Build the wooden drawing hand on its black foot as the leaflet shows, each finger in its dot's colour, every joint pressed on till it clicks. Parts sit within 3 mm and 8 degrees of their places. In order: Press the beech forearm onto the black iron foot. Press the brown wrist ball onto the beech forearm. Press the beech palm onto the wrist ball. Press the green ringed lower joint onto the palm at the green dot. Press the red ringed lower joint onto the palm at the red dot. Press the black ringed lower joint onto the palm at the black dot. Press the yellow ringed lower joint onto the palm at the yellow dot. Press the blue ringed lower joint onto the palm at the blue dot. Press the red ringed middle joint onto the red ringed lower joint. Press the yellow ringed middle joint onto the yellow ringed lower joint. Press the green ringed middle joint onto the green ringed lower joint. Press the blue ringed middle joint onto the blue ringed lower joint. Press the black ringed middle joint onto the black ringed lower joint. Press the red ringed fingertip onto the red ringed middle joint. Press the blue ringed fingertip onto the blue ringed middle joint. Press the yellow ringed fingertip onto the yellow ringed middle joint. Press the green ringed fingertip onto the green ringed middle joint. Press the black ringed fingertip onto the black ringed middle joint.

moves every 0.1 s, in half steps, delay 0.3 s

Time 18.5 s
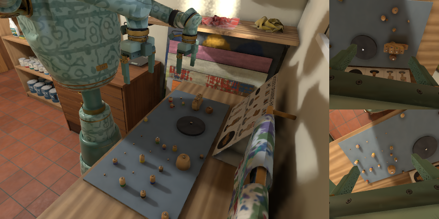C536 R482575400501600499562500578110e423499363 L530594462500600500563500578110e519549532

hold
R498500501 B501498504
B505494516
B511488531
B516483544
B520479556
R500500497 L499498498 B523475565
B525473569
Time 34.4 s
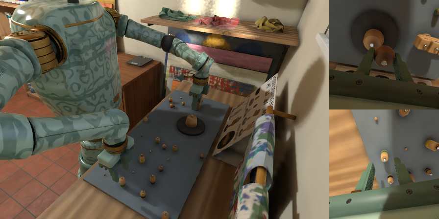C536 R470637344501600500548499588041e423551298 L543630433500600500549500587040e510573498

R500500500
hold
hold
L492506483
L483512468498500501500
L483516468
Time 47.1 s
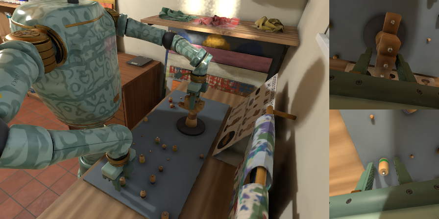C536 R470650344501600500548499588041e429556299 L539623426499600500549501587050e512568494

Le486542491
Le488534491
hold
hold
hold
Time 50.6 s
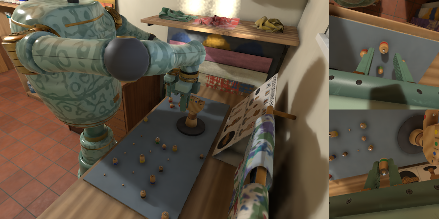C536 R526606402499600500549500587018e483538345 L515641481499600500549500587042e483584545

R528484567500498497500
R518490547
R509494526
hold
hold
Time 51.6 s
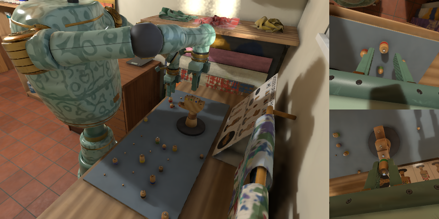C536 R538600428500600500548499588018e489537375 L515641481499600500549500587042e483584545

hold
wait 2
R498514501 L499526498
R497528502498500501500 L499552498
R496530501 L499552498
R497522500 L500536500
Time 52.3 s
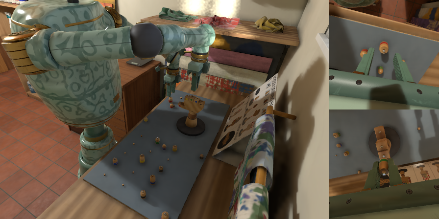C536 R538600428501600500548499588018e489538374 L516641481499600500549500587042e482585545

R499518498 L499518498
R500516500 L497506500
R500520500
R499524498
hold
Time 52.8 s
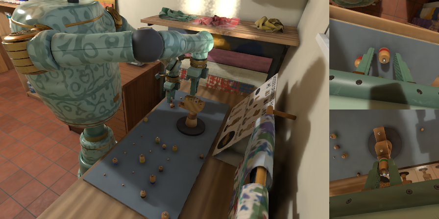C536 R537606428500600500548500588018e490541375 L515651481499600500549500587042e481589543

R499516498
hold
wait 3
L503500498
hold
hold
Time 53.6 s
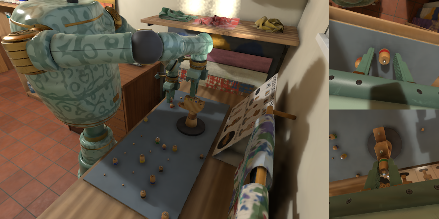C536 R537608428500600500548500587018e490542375 L515651481499600500549500587042e480589543

hold
R500510500 L501500502
R500504500500500500523 L502500503500500500460
R500502500 L502498503499500498460
L500498500499500498467
hold
R497496500 L499498498
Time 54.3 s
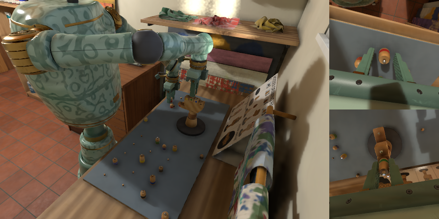C536 R537608428500600500548500587041e490542375 L516652481499600500549500587021e480589544

R499484498 L500484500
R500466500 L502468496
R500442500 L512452483
R496426495 L524442469
R487428472 L532434456
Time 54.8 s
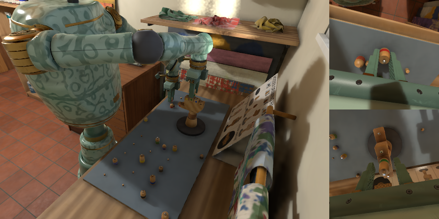C536 R537607428500600500548500587041e490541375 L516650481500600500549500587021e480588544

R473442448e487464437 L536430448e554484452
R462470426 L534430442e556480445
R454496412 L530428437e557470442
R451512409 L526428435e554462439
R450522410 L522428433e551458439
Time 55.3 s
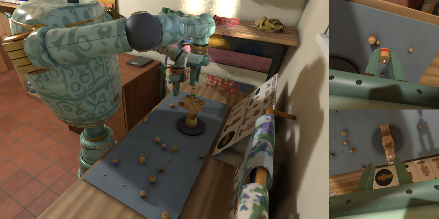C536 R534589421501600500548500588041e486529362 L524632471500600500549501587021e494582534

R451528412 L515432434e546456438
R452532413 L508432431e540454437
R452536413 L500434427e535454434
R452538413 L489442426
R453540415 L475462431
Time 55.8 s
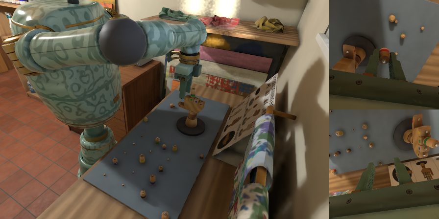C536 R522593399501600500548499588041e479530341 L530615454500600500549500587021e505574521

R453542418 L470486440498500501500
R454544419 L480514463
R455546421 L493532488
R457546422 L497524500
R458548424 L498508501
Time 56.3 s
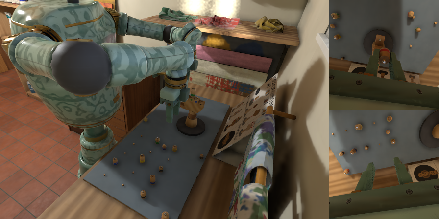C536 R510603376501600500548499588041e465535320 L526603436499600500549500587021e512563505

R457552422 L498500501
R458554424
R460558427
R463562430
R466564438
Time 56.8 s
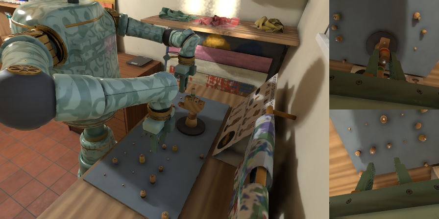C536 R499617354501600500548499588041e448542306 L525608434499600499549501587021e511567504

R471562449
R481554464
R488544481
R495524494
hold
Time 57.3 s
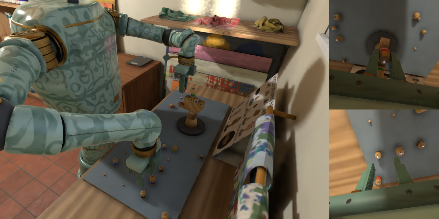C536 R490634336500600500548499588041e434549300 L525608434499600499549501587021e511567504

hold
hold
hold
R500524500 L498520501502500499500e495520496
R500546500 L498542501e490536497
R500548500 L500550500e489540498
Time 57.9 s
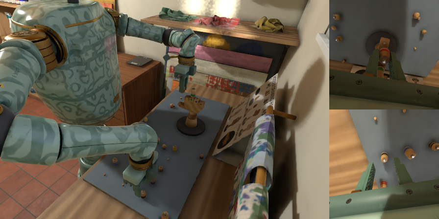C536 R489640334501600500548500587041e434551300 L525608434499600500549501587021e511567504

R500536500 L500546500500500500500e489536498
R498518501 L498534501e490528500
L498524501
L498518501
L500516500
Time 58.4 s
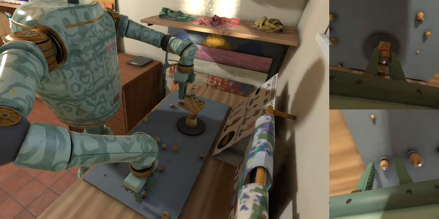C536 R489650334500600500548500587041e437555302 L525618434499600501549500587021e509575503

L500520500
L500524500
hold
L501516502
hold
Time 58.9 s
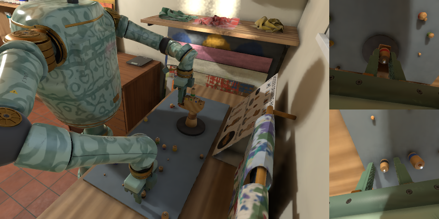C536 R488650334501600500548500587041e437556302 L525622434500600500549500587021e508578503

hold
R503500500
hold
R506500501
hold
R504500499
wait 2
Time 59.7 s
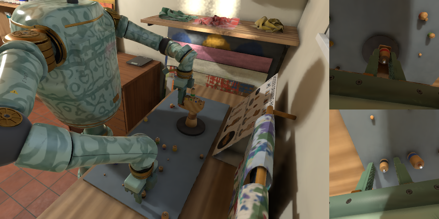C536 R489650334501600500549500587041e437556302 L525623434500600500549500587021e508579503

L501508502
R502500499500500500460 L501502502501500502520
R500500500
hold
hold
R500496500 L497494500
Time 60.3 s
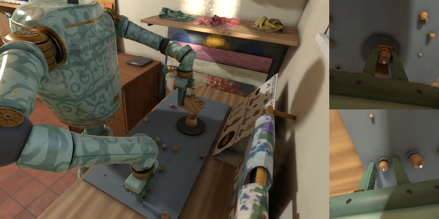C536 R489650334501600500549500587020e437556302 L525623434499600501549500587041e508578503

R501484502 L500482500
R502466503 L500464500
R508444514 L498438501
R516430528 L499426508500496500500e515448506
R531428547 L499448538500484500500e505462536
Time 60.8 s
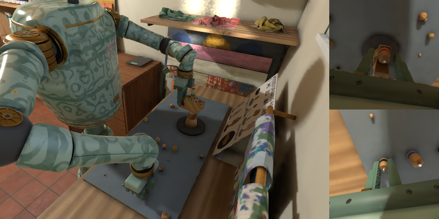C536 R489649334501600500549500587016e437555302 L525621434499600501549500587041e508577503

R543430563 L500482570500472500500e492482569
R548440574 L501522587500468500500e479508581
R553446580 L499550591500466500500e465528584
R554454582 L496566588500464500500e457540580
R554458582 L494570582500466500500
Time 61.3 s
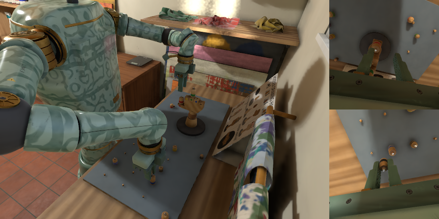C536 R495631343501600500549500587016e442548303 L525608442500600500539500592041e510567511

R554462582 L491576577501468502500
R555466583 L490576573500466500500
R557468585 L486576568500468500500
R558470587 L483574558500470500500
R558472587 L483560540500476500500
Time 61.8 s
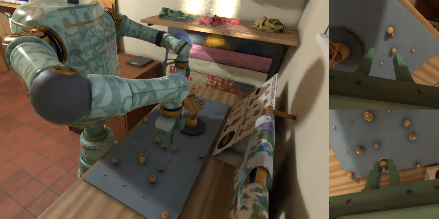C536 R511618368500600500549500587016e466543319 L524628467499600500504500600041e495578535

R557474585 L484544525502484499500
R558474584 L490522513502492499500
R558476584
R558476587
R558478587
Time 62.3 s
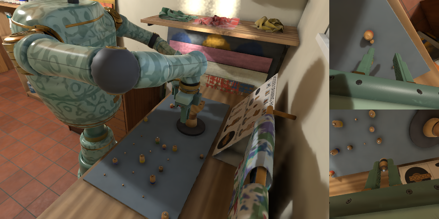C536 R526611389500600500549500587016e479541336 L520644478499600500483500599041e487582542

R557480582
R551484574
R542488559
R530492540
R516494521
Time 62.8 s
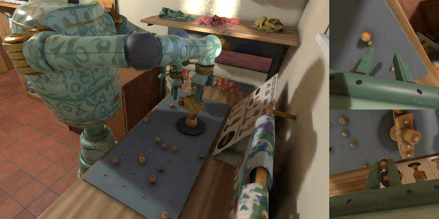C536 R542604415499600500549500587016e489540370 L519644479499600501482499598041e487582543

R505498504499500498500
hold
hold
hold
hold
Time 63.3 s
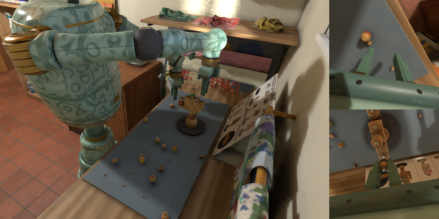C536 R548602423500600500549500587016e489541380 L519644479499600501482499598041e487582543

R497500500
R494500499 L497500500
hold
hold
hold
R500514500
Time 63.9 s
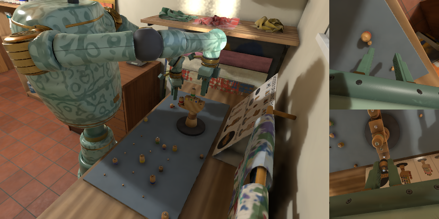C536 R547603423500600499549500587016e490541379 L519644479499600501482499598041e487582543

R500528500
R500530500
R500522500
R500518500
R500516500
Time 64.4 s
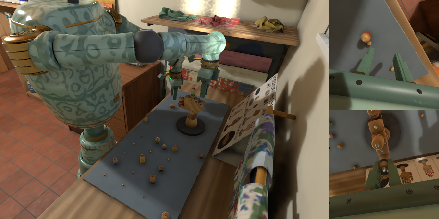C536 R547606423500600500549500587016e490543380 L519644479499600501482499598041e487582543

R497518500
R497522500
R497520500
hold
R497514500500500500500
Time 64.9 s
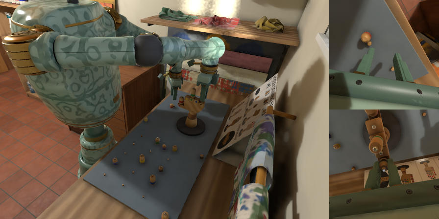C536 R548610423501600499549500587016e490546380 L519644479500600501482499598041e487582543

hold
hold
R498508501
R498504501501500502525
hold
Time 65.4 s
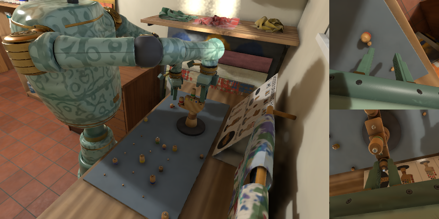C536 R548611423502600500549499587016e490546380 L519644479500600501482499598041e487582543

R497502500
hold
hold
R498484501
R499466498
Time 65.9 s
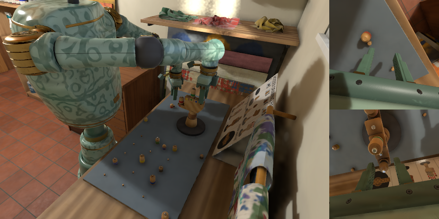C536 R548611423501600500549499587041e490546379 L519644479499600501482499598041e487582543

R497446490
R490440477
R473462450
R453492428
R441514419
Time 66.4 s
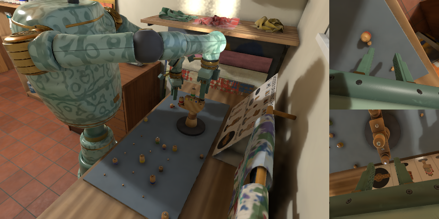C536 R547602421501600500549499587041e490542378 L519644479499600501482499598041e487582543

R435524421
R429532429
R429536436
R426538438
R423540441e458524421
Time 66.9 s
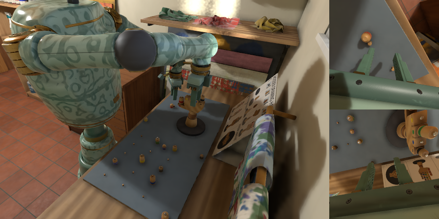C536 R534603402502600500549499587041e485536352 L519644479499600501482499598041e487582543

R421542445e457526430
R420544447
R420546450
R419550453
R420550457
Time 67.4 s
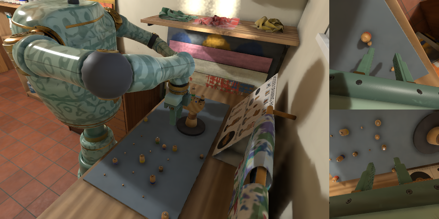C536 R512615385502600500549499587041e472542326 L519644479500600501482499598041e487582543

R423552461
R426556465
R437556473
R456550481
R476540491
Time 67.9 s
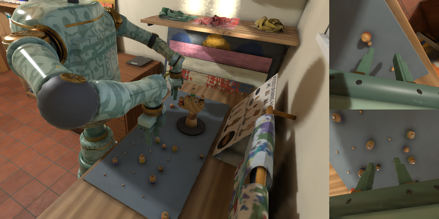C536 R491630373501600500549499587041e459549313 L519644479499600501482499598041e487582543

R490524497
R497506500
hold
hold
R499532498
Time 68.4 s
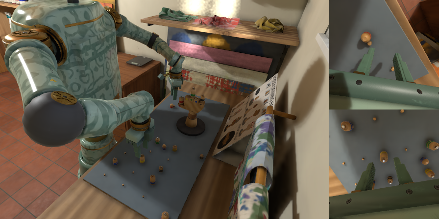C536 R484638370501600500549499587041e455554311 L519644479499600501482499598041e487582543

R499560498
R499558498
R499538498
R500518500
hold
hold
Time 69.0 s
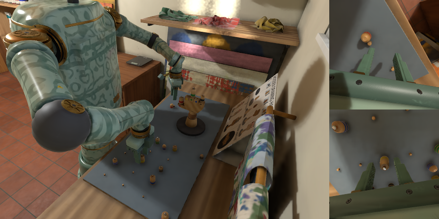C536 R484648370500600500549500587041e457559312 L519644479499600501482499598041e487582543

R500498500499498498460
hold
R498500501500500500500
hold
R499498498
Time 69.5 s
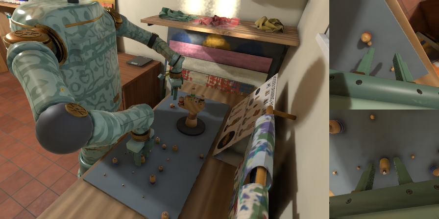C536 R485650370501600500548499588041e457560313 L519644479499600501482499598041e487582543

R499482498
R500464500
R506440508
R513422518
R525414534
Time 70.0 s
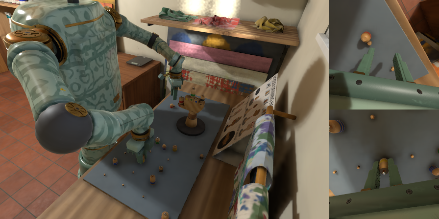C536 R485649370501600500548499588018e457560312 L519644479499600501482499598041e487582543

R539416548
R546422558
R551430564
R555436569
R557442572
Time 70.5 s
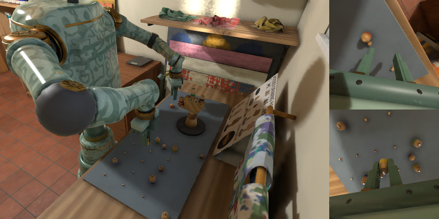C536 R491627378501600500548500588018e464547317 L519644479499600501482499598041e487582543

R559446575
R561452577
R561454577
R561458577
R562460579
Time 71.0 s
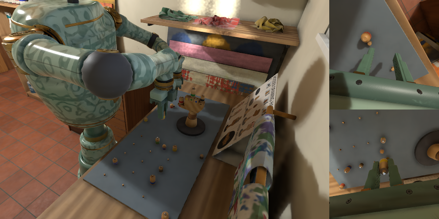C536 R505612396501600499548500588018e476540332 L519644479499600501482499598041e487582543

R565462579
R561468574
R555472569
R545478556
R532484539
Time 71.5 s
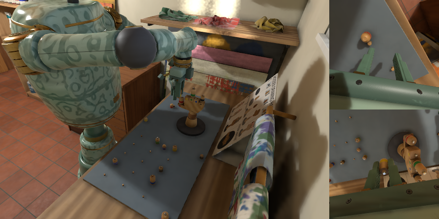C536 R523599420500600500548500588018e487534361 L519644479499600501482499598041e487582543

R519492518
hold
hold
R499500498
R499502498
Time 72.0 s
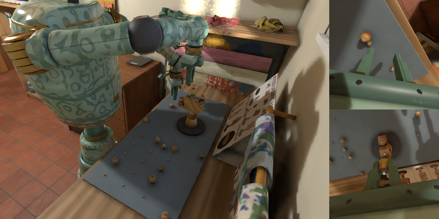C536 R532595431501600500548500588018e489534373 L519644479499600501482499598041e487582543

R499518498
R499536498
R499546498
R499544498
R497534500
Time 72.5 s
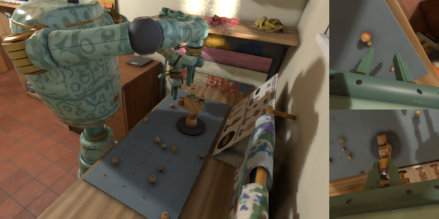C536 R532597431501600500548500588018e489535373 L519644479499600501482499598041e487582543

R498524501
R498516501
R499516498
R499520498
R499524498
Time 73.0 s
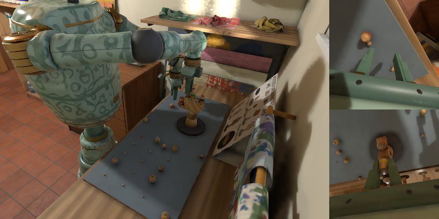C536 R532607431501600500548500588018e489541373 L519644479499600501482499598041e487582543

hold
R499516498
hold
hold
R499510498
R499504498500500503524
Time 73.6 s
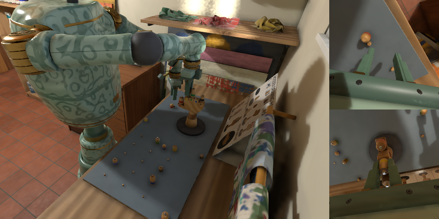C536 R532609431502600500548499588018e490542373 L519644479500600501482499598041e487582543

R499502498
hold
hold
R499496498
R500482500
R499466498
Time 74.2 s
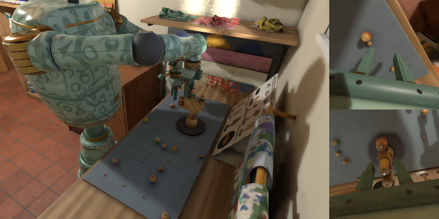C536 R532609431500600500548500588042e490542373 L519644479499600501482499598041e487582543

R490446493
R476436481
R456448458e488470434
R437472437e481482409
R431490422
